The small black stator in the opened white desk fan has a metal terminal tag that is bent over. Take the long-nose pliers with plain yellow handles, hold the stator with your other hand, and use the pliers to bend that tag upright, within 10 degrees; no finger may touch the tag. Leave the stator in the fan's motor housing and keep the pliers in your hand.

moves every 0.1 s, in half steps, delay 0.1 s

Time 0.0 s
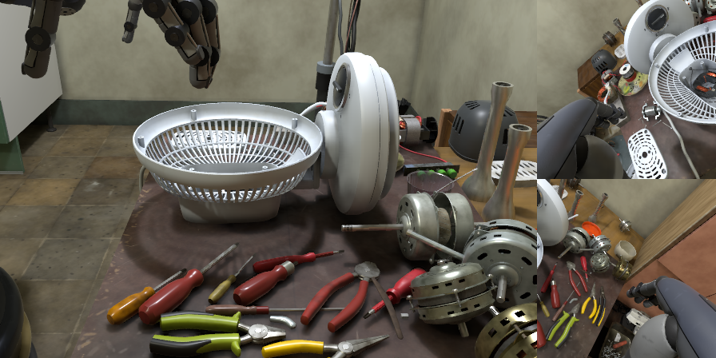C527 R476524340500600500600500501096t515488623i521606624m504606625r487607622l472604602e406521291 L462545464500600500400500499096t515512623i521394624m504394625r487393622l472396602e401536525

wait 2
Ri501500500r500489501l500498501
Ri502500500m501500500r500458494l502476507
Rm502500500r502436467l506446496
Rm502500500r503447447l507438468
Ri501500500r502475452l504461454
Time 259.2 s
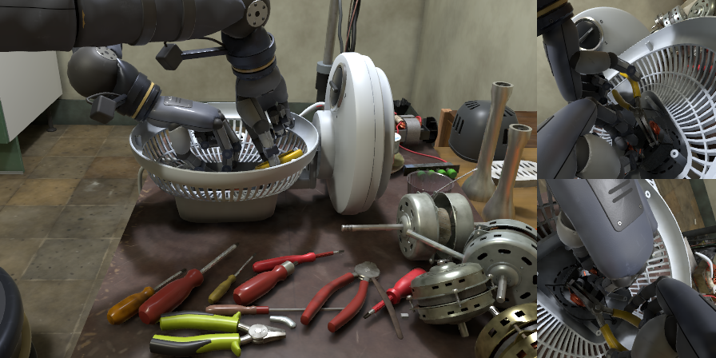C527 R506579418535587466489539591031t515515624i515577625m507544566r490541558l478541553e432520368 L486587424532595503406532493005t515462622i524443624m506441624r490459561l479459555e424529496

hold
hold
Rt502528494i503472493
Rt502536490i504465489
Rt503536490i505464489r499501499
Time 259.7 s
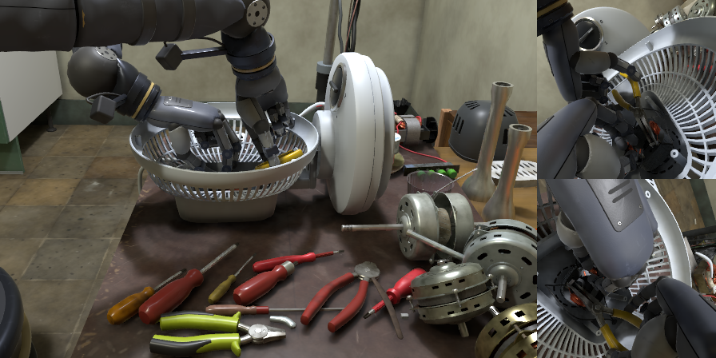C527 R506579418535587466489540591031t515515624i515577625m507545563r490542557l478542551e432520368 L486587424532595503406532493005t515462622i524443624m506441624r490459561l479459555e424529496

Rt503536490
R502502499502500499500
R499504498502498499500
R498504496504496498500i501463488
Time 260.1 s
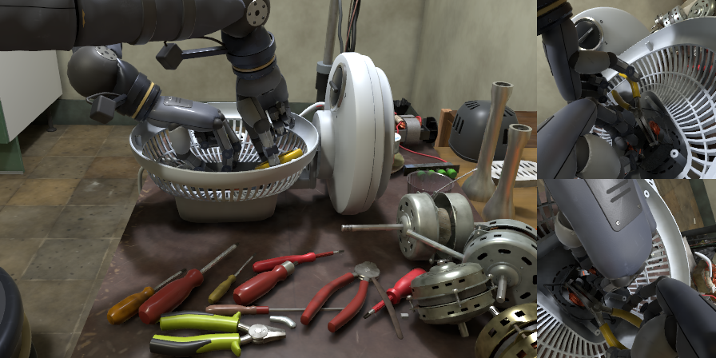C527 R506579419536587467490539592030t516516624i519577626m507545563r490543556l478542551e432520367 L486587424532595503406532493005t515462622i524443624m506441624r490459561l479459555e424529496

R498502496506496499500
R498500496508496499500
R500500496510496498500
R498500496509496501500t505535490i494464487
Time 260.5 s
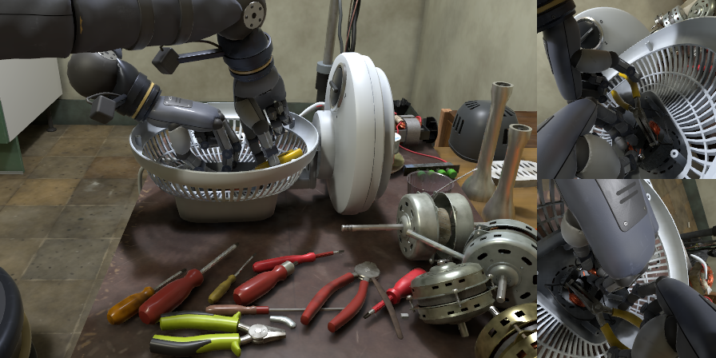C527 R506579418538588472489535593028t515517624i526576626m507545563r489543556l478542551e433521361 L486587424532595503406532493005t515462622i524443624m506441624r490459561l479459555e424529496

R500498496509496501500
R501496497508494499500t508535490
R504496498510496498500i502466488
R503498501508498499500
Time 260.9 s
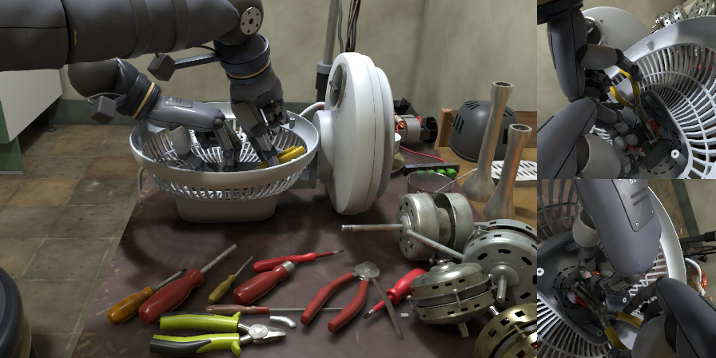C527 R505579417540589478485530594029t514517624i516575625m507545563r489543556l478542551e433523356 L486587425532595504406533493004t516461622i524443624m506441624r490459561l479459555e424529496

R504498498506500499500
Rt498531490i505469489
R503500501502500499500
hold
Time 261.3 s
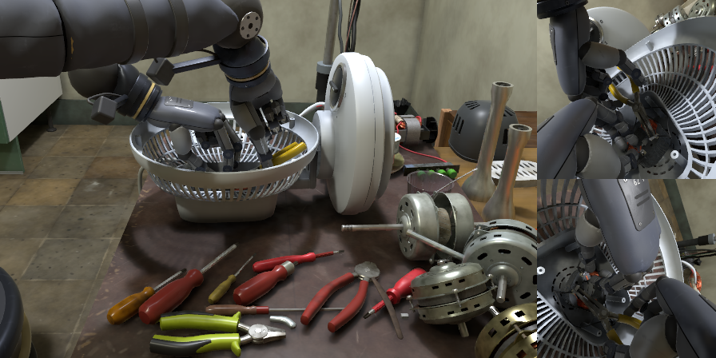C527 R505579417540590481485527595023t522521624i514572625m507545563r489543556l478542551e433523354 L486588424533595503406533493004t516461622i524443624m506441624r490459561l479459555e424529496

Rt497530490
R505498502
Rt496530490
hold
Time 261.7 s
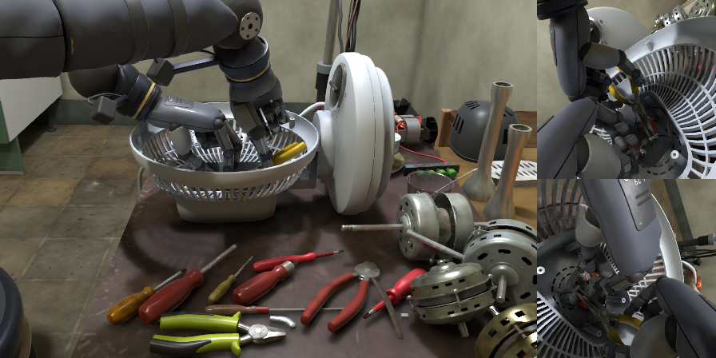C527 R505579418540590481485527595023t522521624i514573625m507545563r489543556l478542551e433523355 L486588424533594503406533493004t516461622i524443624m506440624r490459561l479459555e424529496

Rt495530490i506468489
Rt494527492i505471491
Rt494523494i505475493
Rt494519495i501478494 Lt499500501r500500499
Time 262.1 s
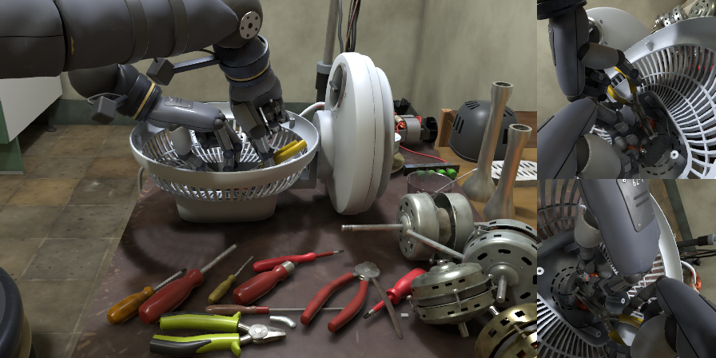C527 R505578418540590481485527595022t519522624i516572625m507545563r489543556l478542551e433523355 L486588424533594503406533493004t517461622i524443624m506440624r490459561l479459555e424529496

R504500498t495517496i502480495
Rt495516496i501481495
R502500499t496515497i502482496
Rt495514497i501483496
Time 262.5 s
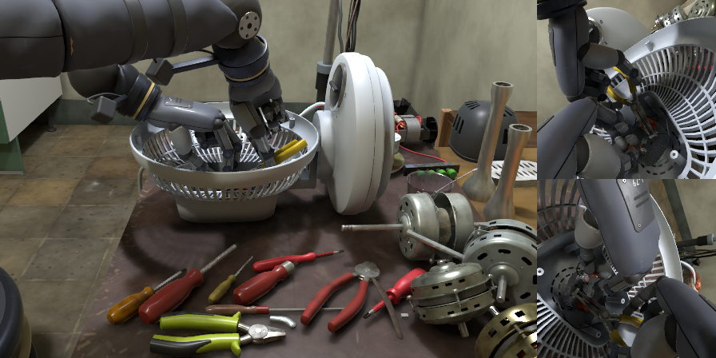C527 R505578418540590481485526595023t517521624i516573625m507545563r489543556l478542551e433523354 L486587424533595503406533493003t517460622i524443624m506440624r490459561l479459555e424529496

R502500499t496513497
R500500500i501484496
R500500500
R499500498t497512497
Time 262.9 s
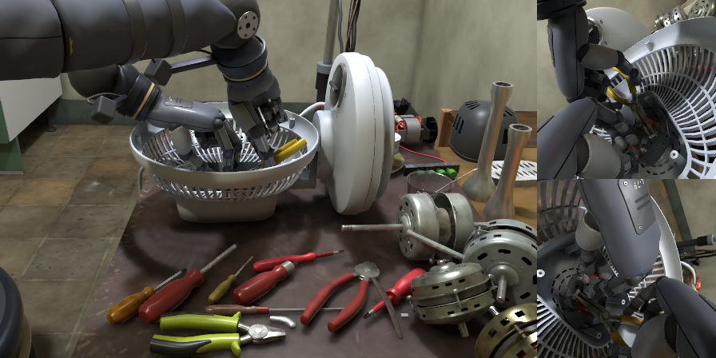C527 R504578418540590481485526595023t516521624i515573625m507545563r489543556l478542551e433524353 L486587424532595503406533493003t517460622i524443624m506440624r490459561l479459555e424529496

hold
R500500500i502485497
hold
hold
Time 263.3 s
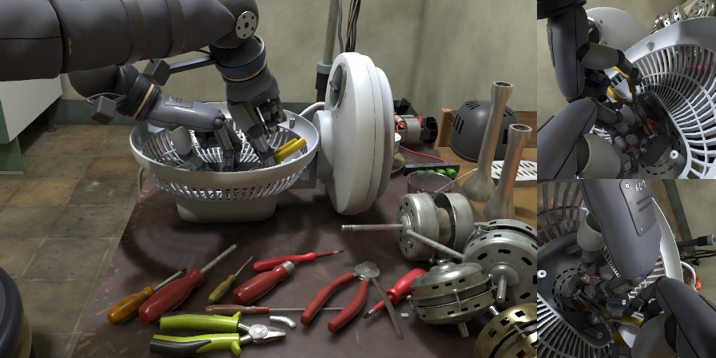C527 R504578418540590481485526595023t515521624i515572625m507545563r489543556l478542551e433524353 L486587424532595503406533493003t517460622i524443624m506440624r490459561l479459555e424529496

hold
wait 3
R503502501501498502500
R503502501500498504500
R504502500500500504500
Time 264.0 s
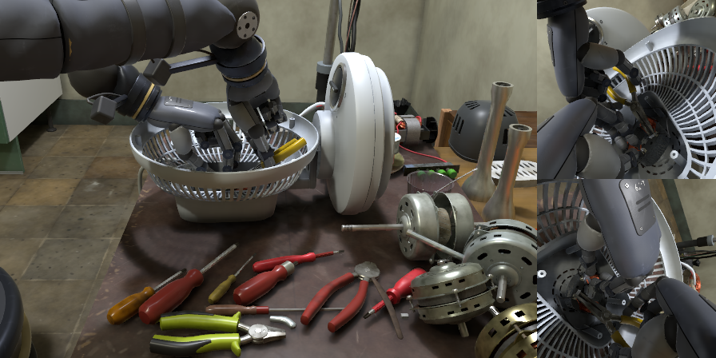C527 R504579418539590482484526595023t515521624i515572625m507545563r489543556l478542551e433524354 L486587424532595503406533493003t517460622i524443624m506440624r490459561l479459555e424529496

R504502500500500504500
R504504500500500504500
R504504500500500504500
R504504500500500504500
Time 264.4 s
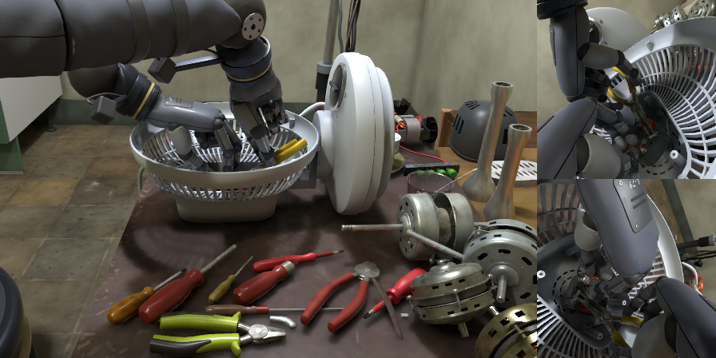C527 R504579418536591482484526595023t515521624i516572625m507545563r489543556l478542551e433523357 L486587424533595503406533493003t517460622i524443624m506440624r490459561l479459555e424529496

hold
R506504498499500503500
hold
hold
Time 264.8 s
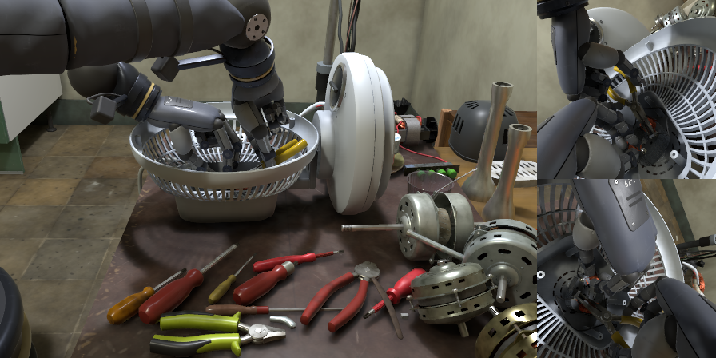C527 R505579418534592481484525595023t515520624i516572625m507545563r489543556l478542551e432523358 L486587424533594503406533493003t517460622i524443624m506440624r490459561l479459555e424529496

R504504498
hold
Rt499512498
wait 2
Rt499509499i501490498
Rt499506499i501493498
Rt498504500i500495499
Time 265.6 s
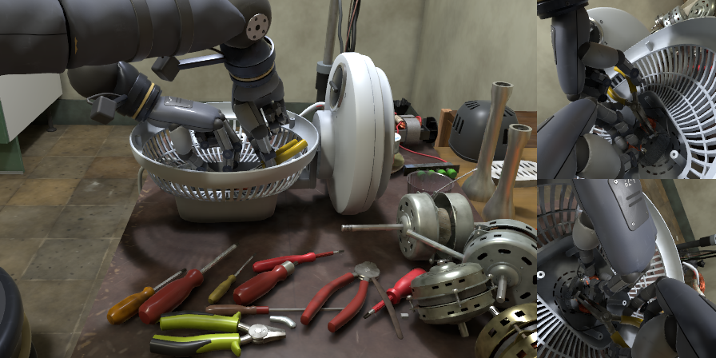C527 R505579418535592481483525595024t516520624i516572625m507545563r489543556l478542551e433523358 L486587424533594503406533493003t517460622i524443624m506440624r490459561l479459555e424529496

R504504498501498502500t498503499i500496499
R504504498503498503500t498502500i500497500
R504506498505498502500t498502500m500500501r500500501l501499501
R504506498505496502500t498501500i500498500m500499502r500499502
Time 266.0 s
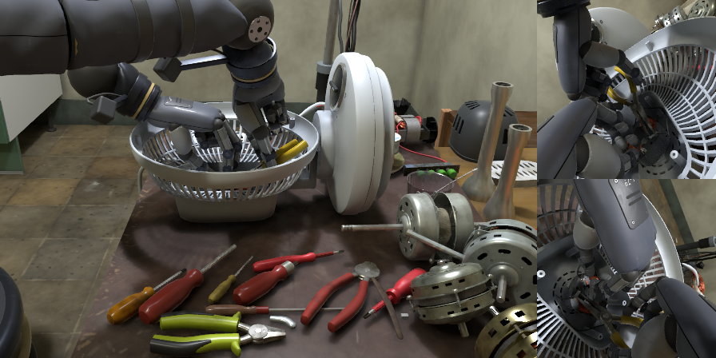C527 R505579418534593484482523596025t515519624i516572625m507545563r490543556l478542551e432524358 L486587424533595503406533493003t517460622i524443624m506440624r490459561l479459555e424529496

R504504498505496502500t499505499i500495499m500499503l501499502
R504504498507496501500r500499502
R504504498508496503500m500500502
R504504498506496504500t499504500r500500501l500500501
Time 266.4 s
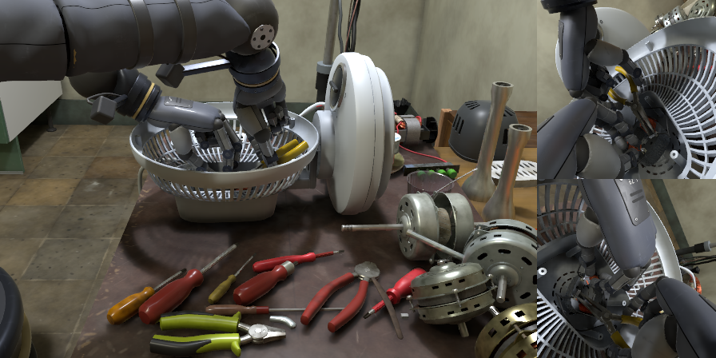C527 R505579418533594489479518596024t516519624i516573625m507544566r490542559l478541553e432525358 L486587424533595503406533493003t517460622i524443624m506440624r490459561l479459555e424529496

R504504498505496502500i500495500m500500501r500500501
R504504498505498502500m500500501
R504504498505498502500i500496500l501500501
R502504499505498502500r500500501
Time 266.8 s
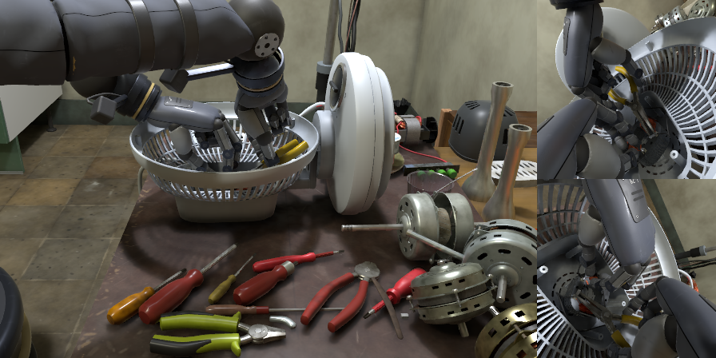C527 R505580418531595494477514596024t516520624i516572626m507544567r490542560l478541554e432525359 L486587424533595503406533493003t517460622i524443624m506440624r490459561l479459555e424529496

hold
R502504499501498502500
hold
R503502501
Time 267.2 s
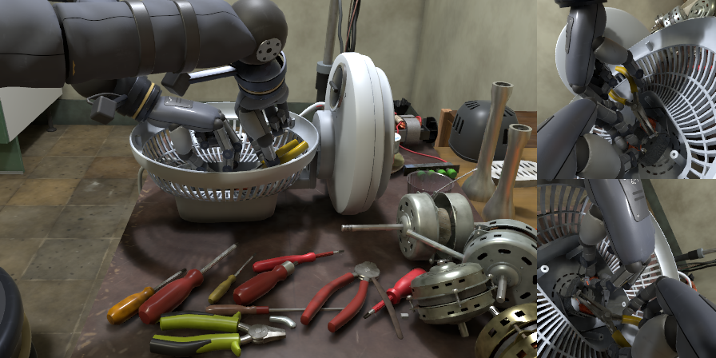C527 R505580418531595496475512596023t515520624i515572626m507544567r490542560l479541555e432525359 L486587424533595503406533493003t517460622i524443624m506440624r490459561l479459555e424529496

hold
hold
Rt500501500i500498500
Rt499500500i500500501
Rt500498500i500502500
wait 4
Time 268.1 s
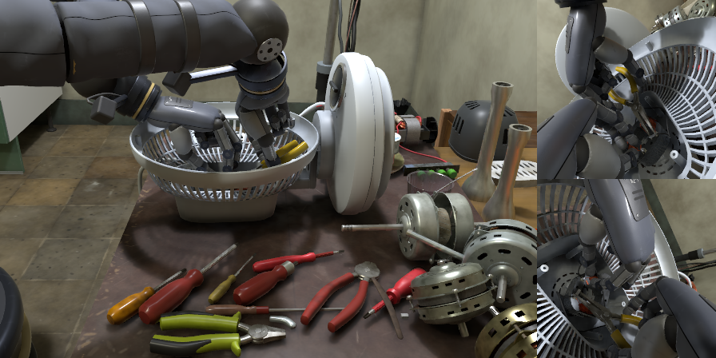C527 R505580418531595495475513596028t515517624i515575626m507544567r490542560l479541555e432525359 L486587424532595503406533493003t517460622i524443624m506440624r490459561l479459555e424529496

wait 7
Rt500498500i500502500
hold
hold
Rt500501500m500500503r500500502l500500502
Rt500501500i500501500m500499505r500498503
R502502499499500498500m500499505r500498503
R502502499498502496500t500499500i500501500m500500504r500499503l500500502
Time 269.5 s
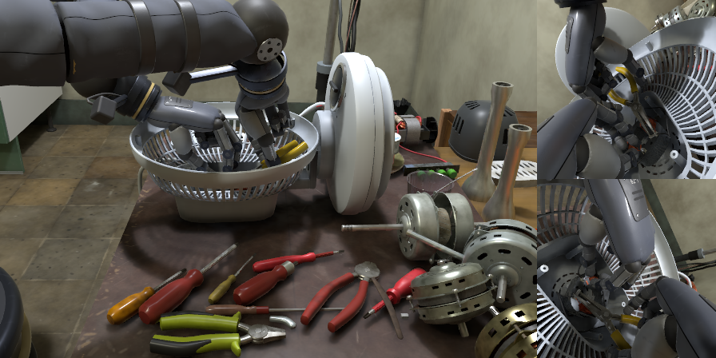C527 R505580418531595495475513596028t515517624i515577626m507543572r490540563l478541556e432525359 L486587424532595503406533493003t517460622i524443624m506440624r490459561l479459555e424529496

R503502501498502496500
R502502504498502494500i500501500r500500502
R502502504498502494500t500499500l500499501
R502502499499502494500t500498500i500502500r500500501
